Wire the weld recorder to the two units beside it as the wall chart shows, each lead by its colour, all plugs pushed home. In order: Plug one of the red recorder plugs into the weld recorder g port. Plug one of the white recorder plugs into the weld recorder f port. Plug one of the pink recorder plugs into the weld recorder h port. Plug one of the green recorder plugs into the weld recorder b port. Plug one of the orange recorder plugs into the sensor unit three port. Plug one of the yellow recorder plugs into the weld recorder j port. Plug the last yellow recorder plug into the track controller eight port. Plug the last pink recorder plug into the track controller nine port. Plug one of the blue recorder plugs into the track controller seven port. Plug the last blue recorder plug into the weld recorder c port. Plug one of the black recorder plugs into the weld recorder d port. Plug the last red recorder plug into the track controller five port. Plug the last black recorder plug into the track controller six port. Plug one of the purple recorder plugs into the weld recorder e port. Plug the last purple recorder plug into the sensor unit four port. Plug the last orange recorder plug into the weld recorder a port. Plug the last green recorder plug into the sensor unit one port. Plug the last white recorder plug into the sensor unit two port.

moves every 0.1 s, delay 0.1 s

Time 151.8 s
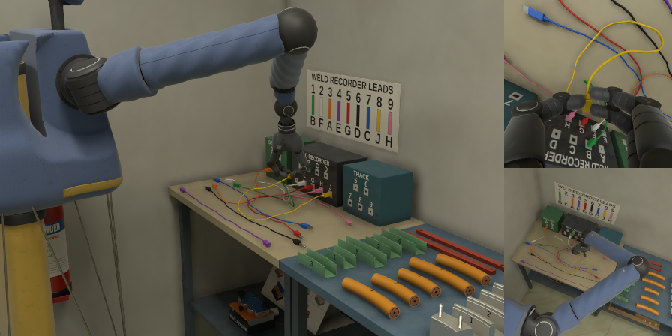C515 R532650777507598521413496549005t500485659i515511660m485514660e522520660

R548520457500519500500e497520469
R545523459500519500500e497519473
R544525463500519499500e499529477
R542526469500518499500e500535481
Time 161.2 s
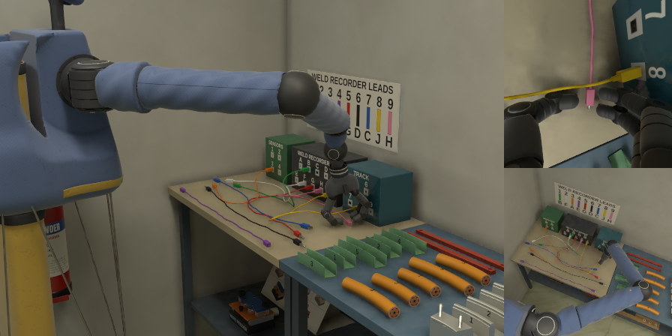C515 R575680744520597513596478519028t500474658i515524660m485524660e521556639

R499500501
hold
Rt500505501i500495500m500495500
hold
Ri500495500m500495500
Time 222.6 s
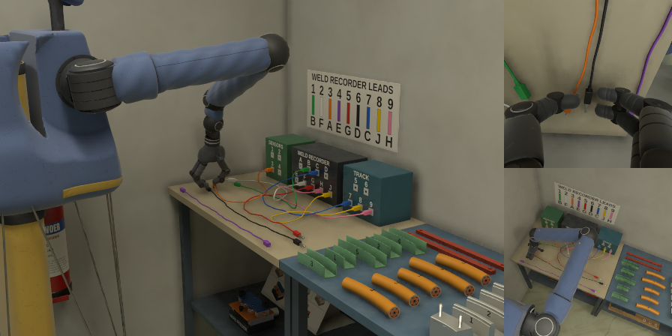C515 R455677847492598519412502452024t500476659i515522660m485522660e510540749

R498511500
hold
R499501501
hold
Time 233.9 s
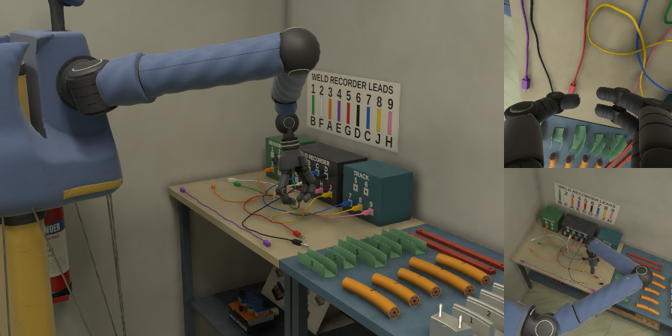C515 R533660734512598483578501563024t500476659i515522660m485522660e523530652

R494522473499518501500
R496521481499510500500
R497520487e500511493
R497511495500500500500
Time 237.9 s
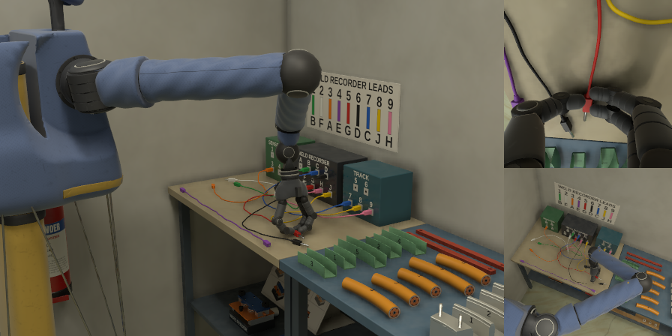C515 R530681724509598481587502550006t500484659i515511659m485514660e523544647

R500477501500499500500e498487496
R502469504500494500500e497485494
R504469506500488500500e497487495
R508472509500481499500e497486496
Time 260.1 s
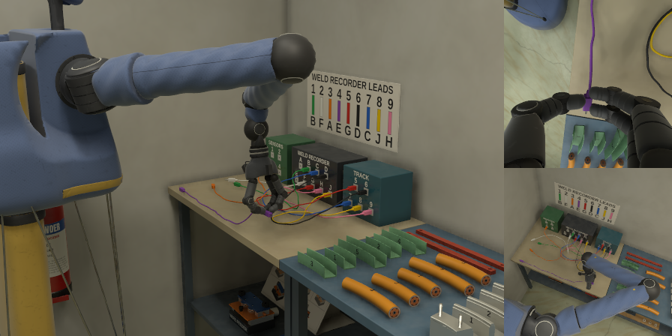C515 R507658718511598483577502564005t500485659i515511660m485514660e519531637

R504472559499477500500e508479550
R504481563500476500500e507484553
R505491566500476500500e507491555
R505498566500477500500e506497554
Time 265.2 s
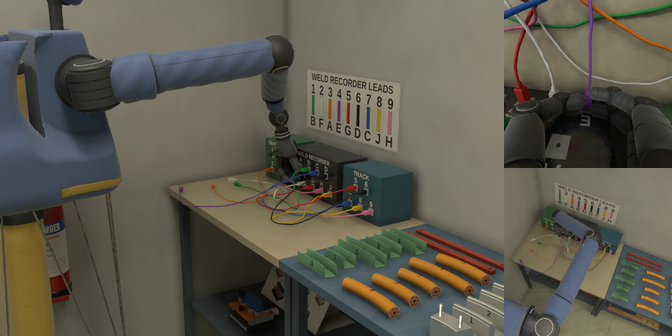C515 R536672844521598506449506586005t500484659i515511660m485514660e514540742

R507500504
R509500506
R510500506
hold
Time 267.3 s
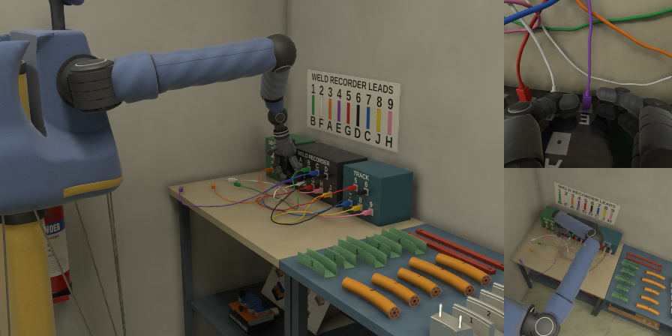C515 R534670844520598507447505585027t500474659i515522660m485525661e515538739

R494488495m500497499
Rt500502500
Rt500503500
hold
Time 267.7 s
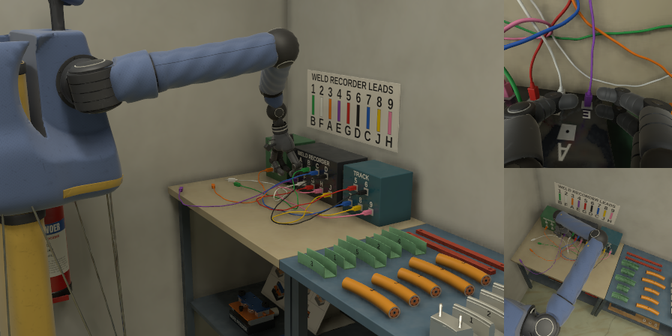C515 R532665841518598510445502584027t500474659i515522660m485523660e516535734

hold
hold
R498498500
R498498500
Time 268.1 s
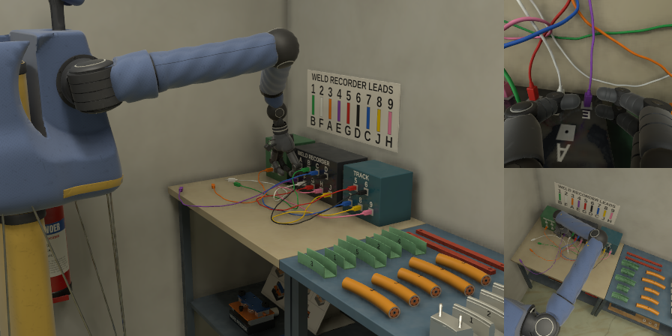C515 R532665841518598509445502584024t500476659i515522660m485523660e516535734

R498498500
hold
hold
R490497496
R482494491
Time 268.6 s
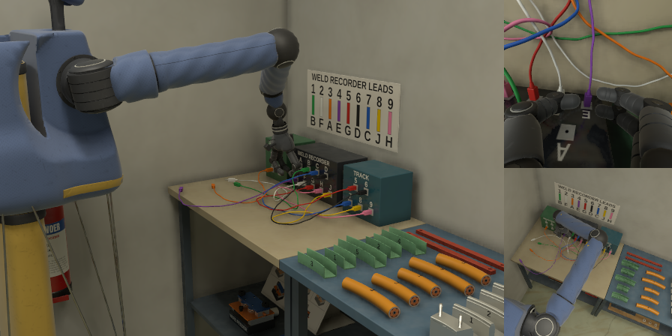C515 R532665841518598509445502584024t500476659i515522660m485523660e516534734

R476484488
R474472488e501481488
R467463490500498500500e499475490
R459459493500494500500e497473492
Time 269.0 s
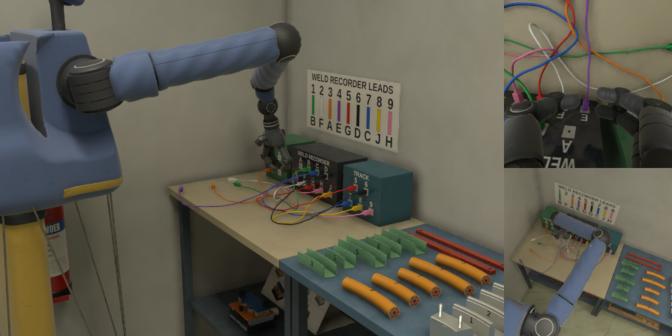C515 R522657836519598510445502583024t500476659i515522660m485523660e517530730

R448471499499488501500e495480500
R439485504499482501500e494488508
R435496508499479501500e493495515
R436499509500478500500e492497518
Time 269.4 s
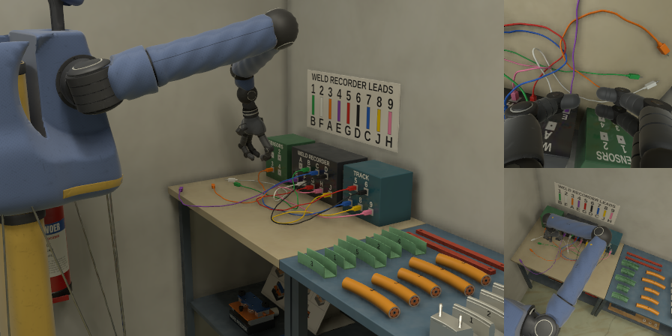C515 R500647836516598514430502571024t500476659i515522660m485523660e515520729

R436503509500479500500e492501520
R435505508500479501500e491503523
R435510508500479501500e491506524
R436513508500478501500
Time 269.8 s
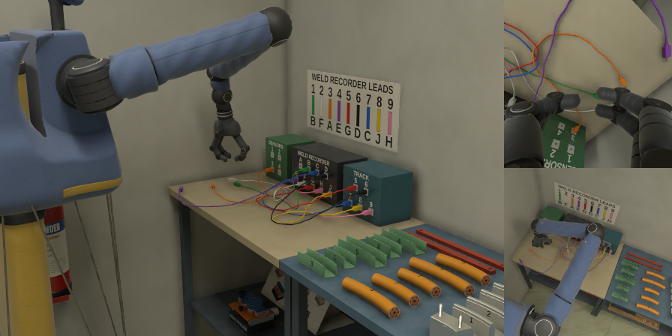C515 R475649840512598517412502547024t500476659i515522660m485523660e511519738

R437517508500478501500
R439518508500479501500
R440520508500479500500e485514532
R441522508500480500500e483516534
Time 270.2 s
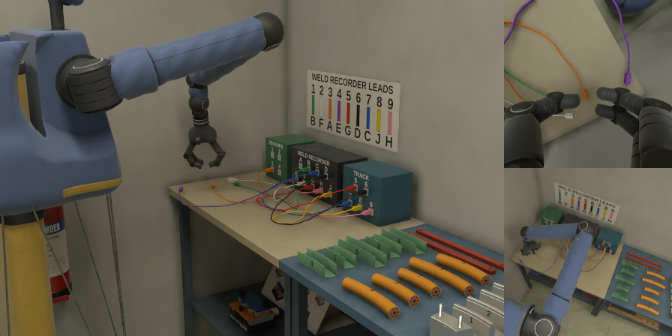C515 R449657844505598520402502517024t500476659i515522660m485523660e506523750

R447524507500483500500e485518530
R457525506501487501500e488520524
R471524503501492501500e492521517
R484519502
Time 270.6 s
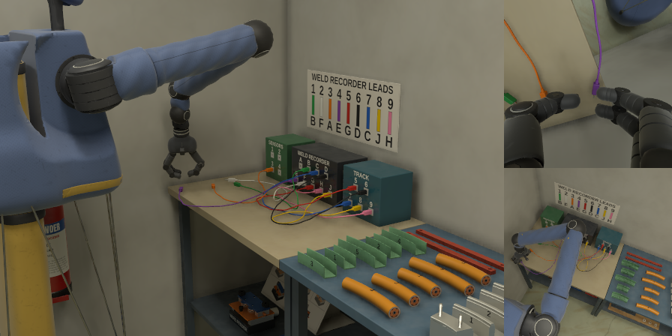C515 R429668846501598521400502495024t500476659i515522660m485523660e499529764

R493511500
R497504500
hold
R499499500
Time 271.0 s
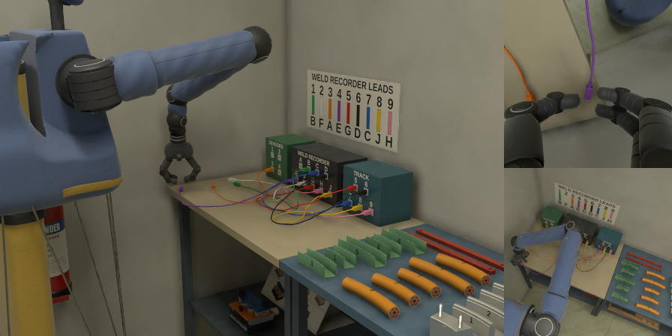C515 R426672847500598521400502493024t500476659i515522660m485523660e497534767

hold
hold
hold
R499500500
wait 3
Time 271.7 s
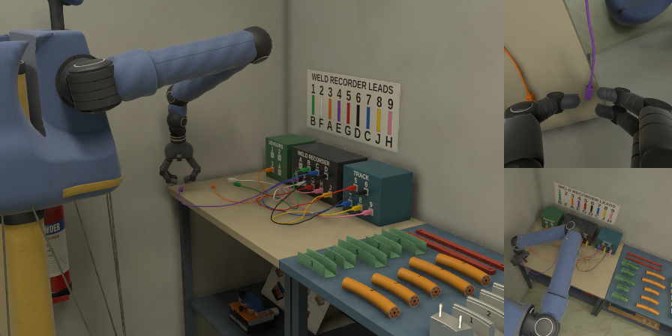C515 R426672847500598521400502493024t500476659i515522660m485523660e498534767

R498506502499501499500
R498513503499502499500
R497516503
R498514501
R499512500
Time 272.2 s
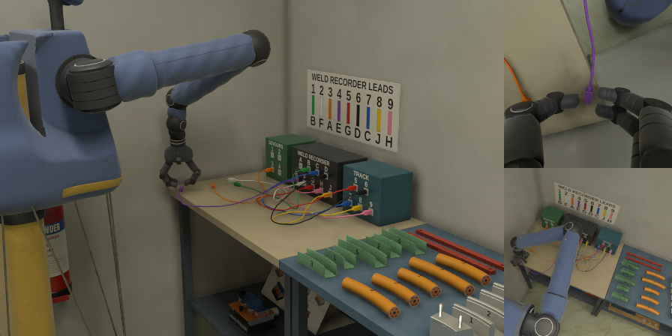C515 R426677847501598520400502495024t500476659i515522660m485523660e496538769

R499510500
R499506500
hold
hold
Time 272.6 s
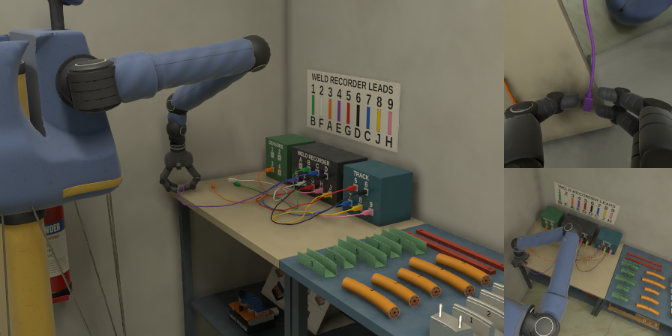C515 R426681847501598520400502495024t500476659i515522660m485523660e496541770

Rt500504500i500496500m500496500
Ri500495500m500495500
Rt500504500i500495500
Rt500504500i500495500m500495500
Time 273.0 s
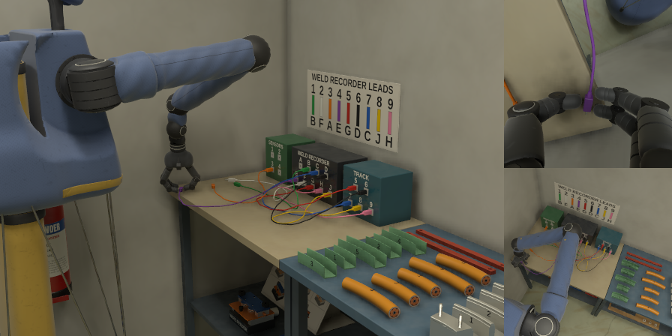C515 R426681847501598520400502495017t500479659i515519660m485519660e496541770

Ri500495500m500495500
Rt500504499i500495500m500495500
Rt500504499i500495500m500495500
Rt500501500i500495500m500499500
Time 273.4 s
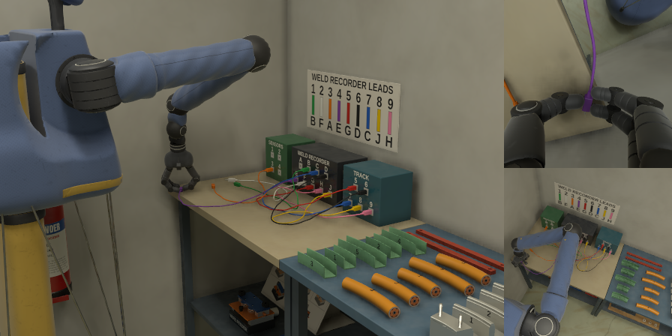C515 R426681847501598520400502495008t500483659i515513660m485514660e496541770

Rt500502499i500497499m500498499
R499500500t500503498i500497498m500497498
Rt500504498
hold
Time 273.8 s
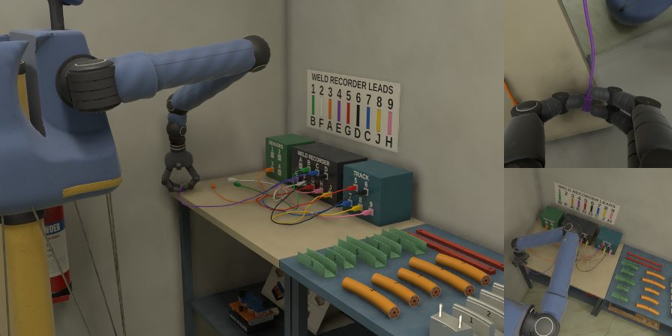C515 R426681847501598520400502495006t500484659i515511660m485513660e496541770

Rm500497499
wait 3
R499490500
R501479501500501500500e502484495
R512470503500505500500e505480490
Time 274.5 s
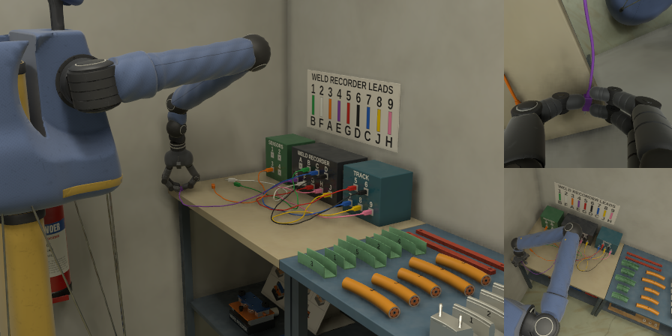C515 R426679847501598520400502495006t500484659i515511660m485513660e497541770

R525469506500511500500e509480484
R541474509500517501500t500505497i500496498m500495498e513485479
R553479511500521501500e515492477
R559483513500523501500e515495477
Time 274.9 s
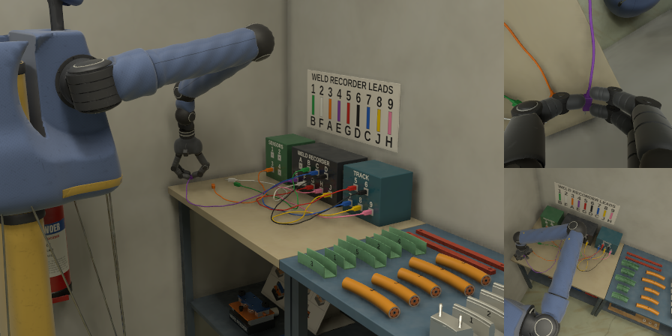C515 R440667850504598520401501514006t500484659i515511660m485514661e500532764

R559487513500523501500t500506497i500495498m500494497e512498481
R561490514500524501500e511500483
R560493514500524500500t500507496i500494497m500493496
R560499513501524500500
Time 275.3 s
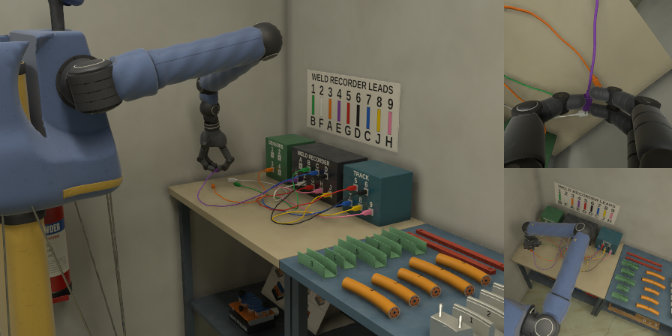C515 R465662855508598518411499546006t500484659i515511660m485514661e505531755

R560503513501523500500e506513494
R561507512501523500500t500508495i500493496m500491495e504515498
R559508514501523499500e501517503
R550510513501519499500t500509495e499517506
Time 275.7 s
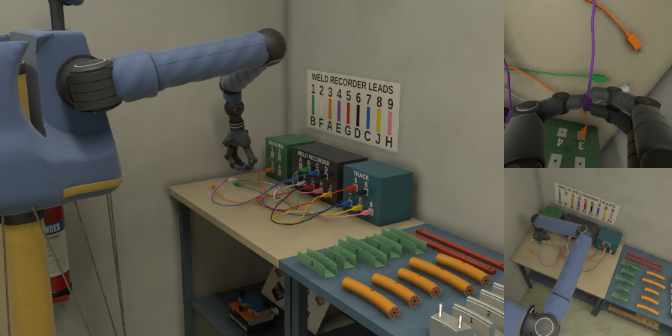C515 R491664861513598516432497573005t500484659i515511660m485514661e508535752

R541510513501514499500
R533509513501507499500t500510494i500492495m500490494
R527510513
R521510512t500511493i500491495m500489494
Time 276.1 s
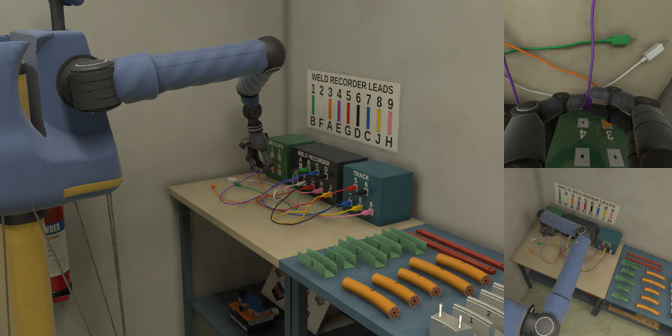C515 R509669866515598514445497584005t500484659i515511660m485514661e507541754

R516508510
R509504506
R502501502t500513492i500490494m500488493
hold
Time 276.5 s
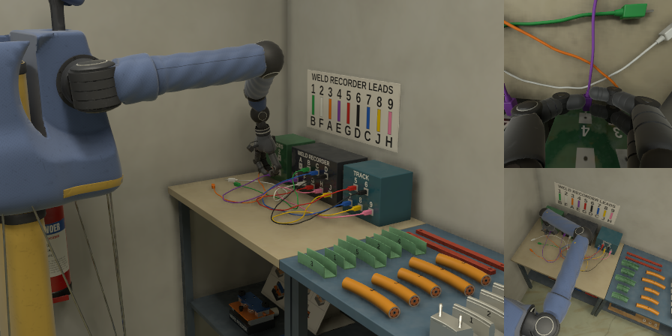C515 R515672869516598514445497583005t500484659i515511660m485514661e506545757

hold
Rt500514492i500489494m500487493
R499499501
R502499504t500515491i500488493m500486492
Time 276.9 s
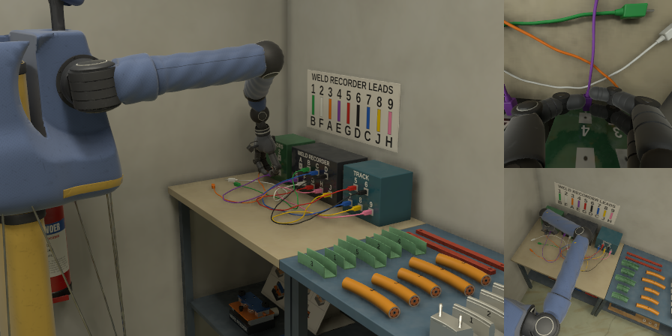C515 R515672869516598514445497583005t500485659i515511660m485514661e506545757

R505499506500501499500
R506500506
R506499505t500516489i500487492m500485491
Re496500506
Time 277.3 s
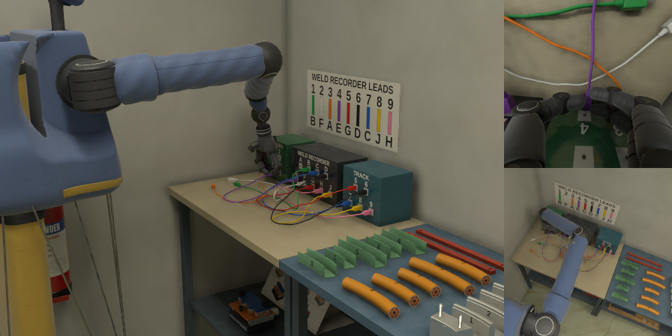C515 R517672871516598514445497584005t500485659i515511660m485514661e505546758

R505498504
R504499503t500517489i500486492m500484491
hold
hold
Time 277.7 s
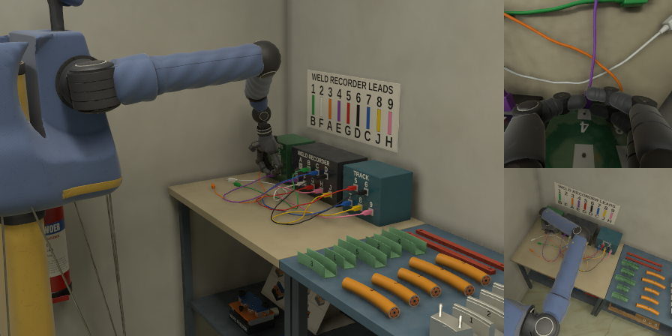C515 R517672871517598514446497584001t500486658i515505657m485514661e504545759

R500499501
R496499498t500515491i500495498m500480488
R493498496m500478486
R491498495t500511496m500477485
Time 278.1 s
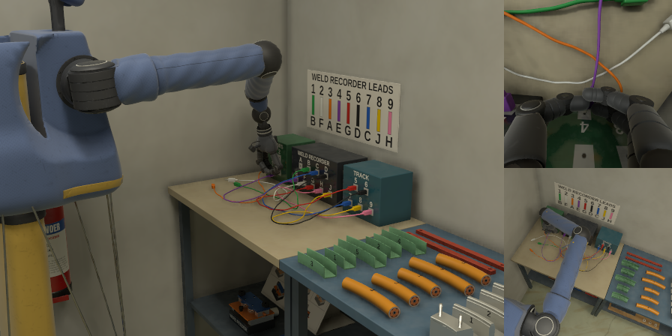C515 R517672871517598514446497584000t500492654i515501654m485516664e505545759

hold
R496498499i500494499m500476483
hold
Rt500508498i500494498m500476481
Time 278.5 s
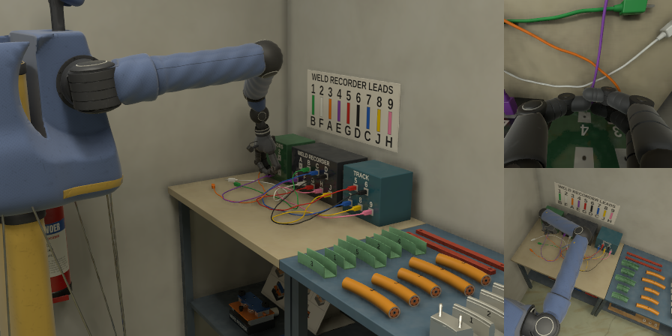C515 R515672870517598514446497584000t500493654i515501655m485515666e506545758

hold
Rt500509497i500494499m500481486
R498498500t500506499i500496501m500483488
Rt500504500i500498501m500485489
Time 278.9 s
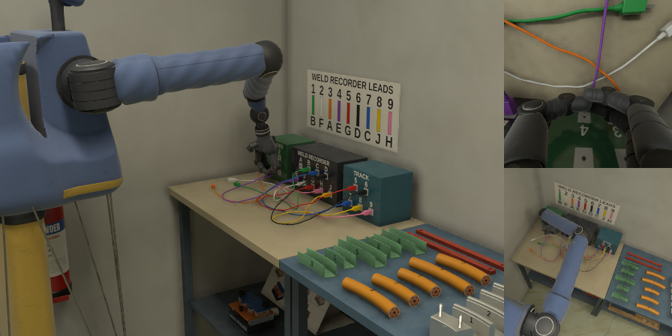C515 R515672870517598514446497584000t500494653i515502655m485514666e505545758

Rt500502501i500499502m500487490
Rt500500502i500501503m500489491
Rt500498503i500502503m500491492
hold
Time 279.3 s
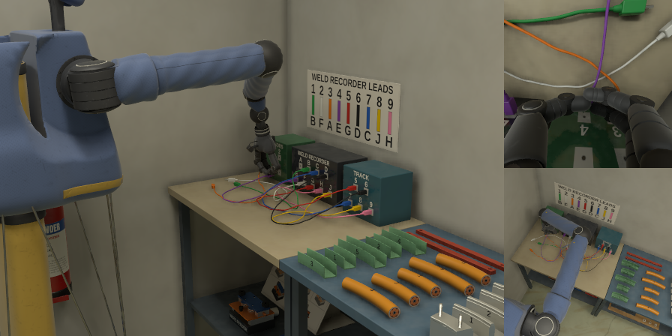C515 R515672870517598514446497584000t500493655i515502656m485514666e505545758

hold
R502497502
R507495504500500501500t500503499i500501502
R509495505
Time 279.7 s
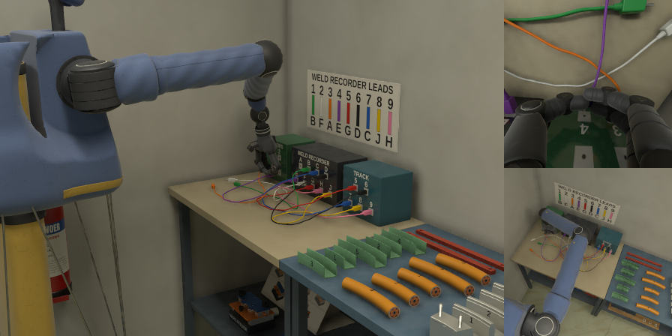C515 R516672871517598514446497584000t500490657i515502656m485516666e505545758

R508497504
R503499503t500504498i500501501m500488492
hold
Rt500506497i500499500m500487492
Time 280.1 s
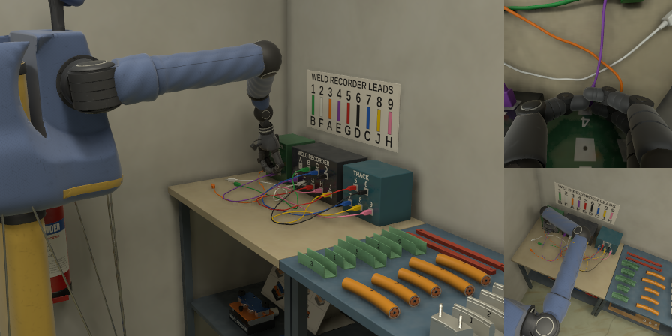C515 R519671872515598514445497584000t500491657i515502657m485516665e505545759

hold
R501499500
R504499502t500507496m500486491
R507498504
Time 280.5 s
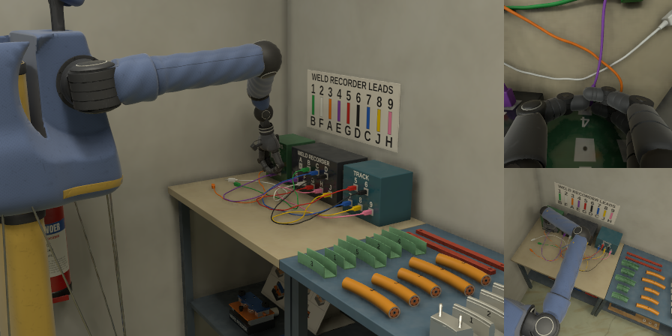C515 R519671872515598514445497584000t500491656i515502657m485516666e505545759

R509498505t500506498i500497500m500486492
R507499504t500505498i500496499
Rt500506497
Ri500497499
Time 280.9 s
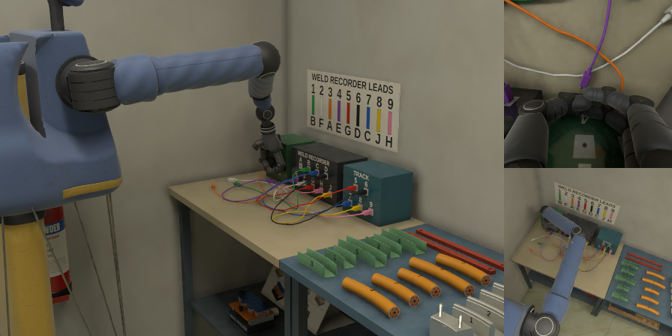C515 R520671873515598514445497583000t500493656i515503658m485505658e504546760

Rt500505498
Rt500505497
R499499500500500500500
hold
R500500501i500498499
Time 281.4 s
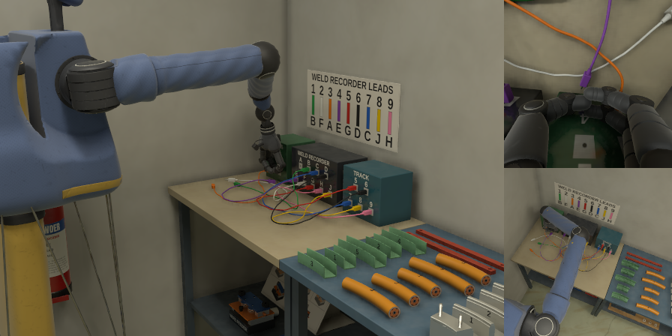C515 R520671873516598515445497583000t500494657i515503658m485505659e504546760

Ri500498498
Rt500505496i500497498
Rt500503497i500499499m500497498
R500499500t500501498i500501500m500499499
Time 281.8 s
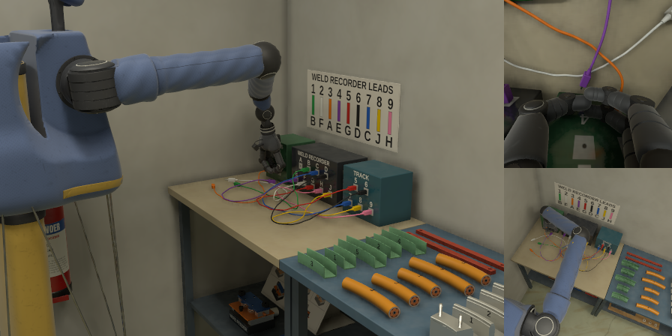C515 R520671873516598515445496583000t500494656i515503657m485504658e504546760

R498499499t500493501i500509502m500507501
R497499498t500484503i500517503m500515502
Rt500482503i500517502m500515501
Ri500513501m500514501
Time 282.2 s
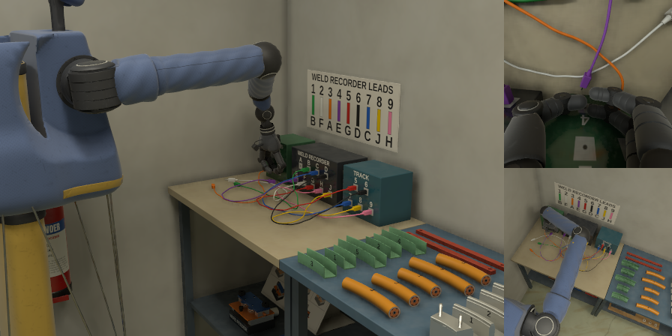C515 R520671873516598514445496583008t500483658i515514659m485513659e505546759

R497498500m500507501
Rt500499500i500503501
Rm500501500
R497496498499500499500t500501500
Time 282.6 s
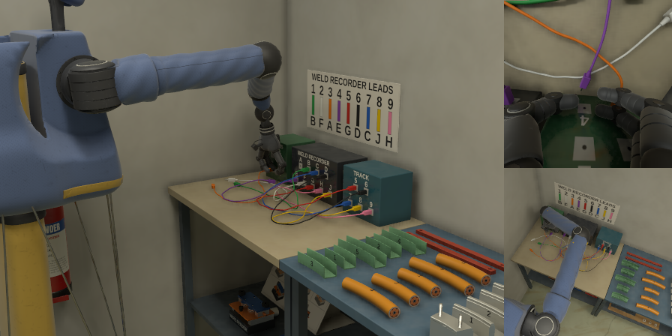C515 R519671873516598514445496583026t500475659i515523660m485522660e505546759

R495490496498500499500t500501500i500499500
R493484496497500498500
R492483496497500498500t500501500m500499500
R494487496497500498500i500499500
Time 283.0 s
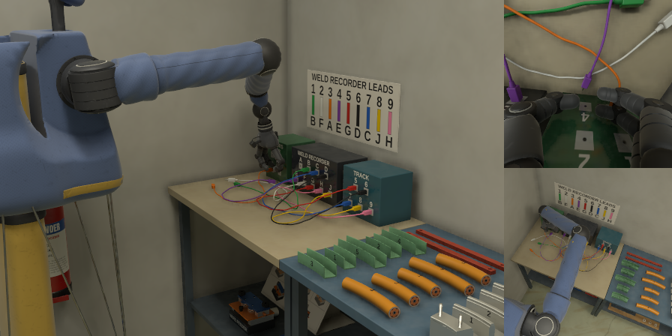C515 R518667871517598512445500583025t500475659i515523660m485523660e504543760

R496493498
R498498499499500500500
hold
hold
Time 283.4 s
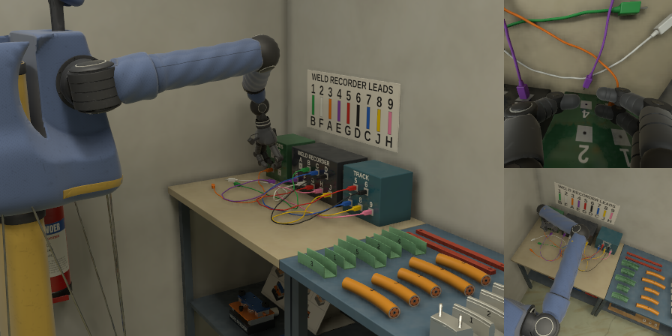C515 R517665870518598510445502583024t500476659i515522660m485522660e503541760

hold
R495502499500495500500t500498500i500502500m500503500
R492506498500490500500
R490510497500487500500e502502497
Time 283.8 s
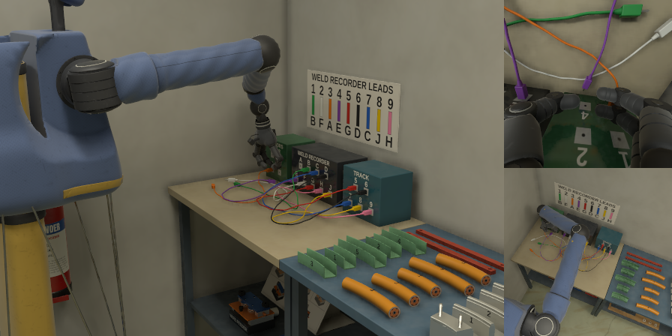C515 R516666870518598511441502581025t500475659i515523660m485523660e503541760

R490512497500486500500
R493516498500490500500
R498519500
R499519501
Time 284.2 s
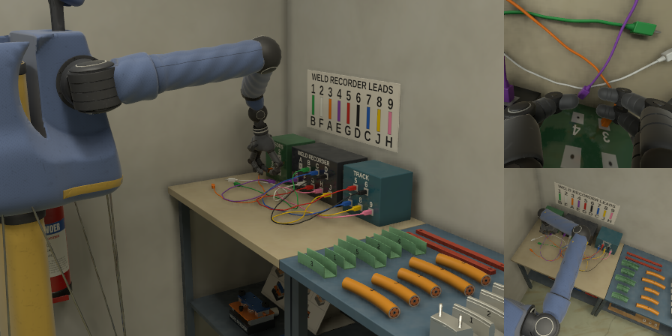C515 R513672869516598513429502571028t500474659i515524660m485525660e504542759

R499517501
R499514500
R499514499
R499510499t500505500i500496500m500497501
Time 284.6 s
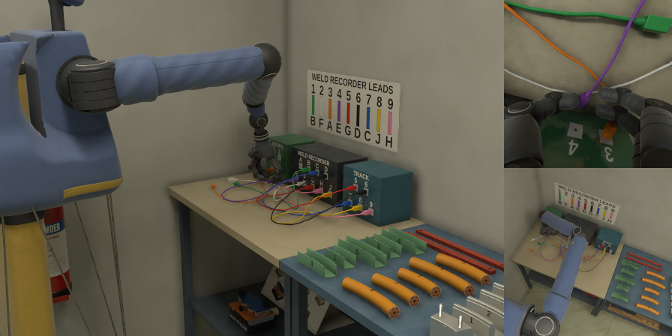C515 R513678870515598514429501571028t500474659i515524660m485524659e505547759

R499507499499499499500t500506500i500495500
Ri500495500
Rt500503500i500495500m500496501
Rt500502500i500495500
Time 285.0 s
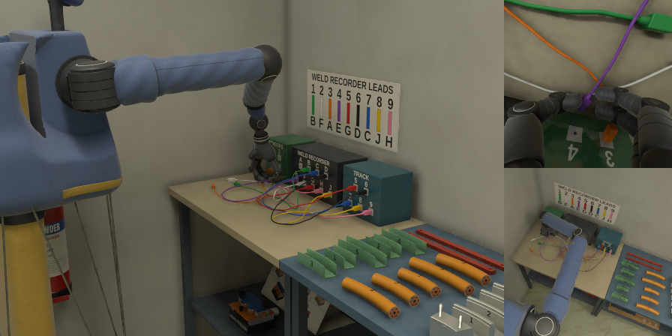C515 R513680870515598515429500570019t500480659i515519660m485523659e505548759

Rt500503500i500495500
Rt500503500i500495500m500496501
R499504499t500503500i500495500
Rt500503500i500495500m500496501
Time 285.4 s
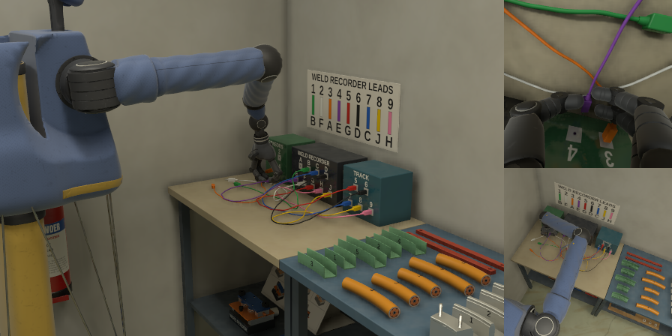C515 R513680870515598516429500570013t500483659i515514660m485521660e505548758

Rt500504500i500495500m500501500
Rt500504500i500494500m500501500
Rt500499500i500494500
Ri500497499m500501500
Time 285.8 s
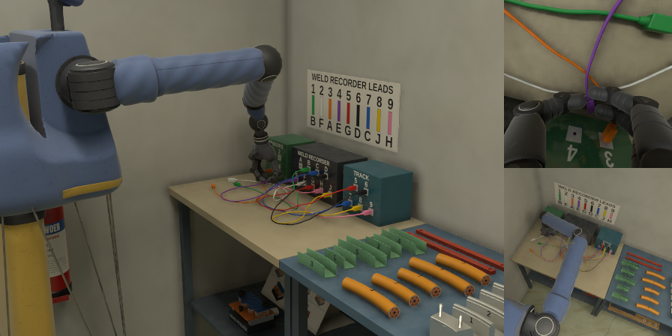C515 R513680870515598515429500570007t500486659i515509661m485522659e505548758

Rt500506496i500495496m500495499
hold
hold
Rt500503498i500499499m500498500
